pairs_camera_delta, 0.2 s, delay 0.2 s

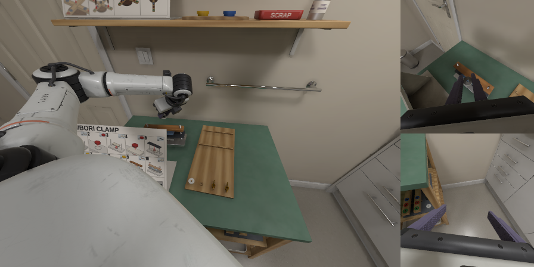R 483 491 333, 38 13 92, 85 35 -40, 128. L -177 -92 641, -47 22 86, 73 -45 51, 24. Base. Head 42 42. Camera 1377, 0 -74 -67

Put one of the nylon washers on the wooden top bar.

L: position x=-80 y=+2 z=+56 rotation rx=+0.1 ry=-7.4 rz=-6.8 grip=-10 | base forward=+0 left=+0 turn_left=+0.0 | head pan=-0.1 tilt=+0.0
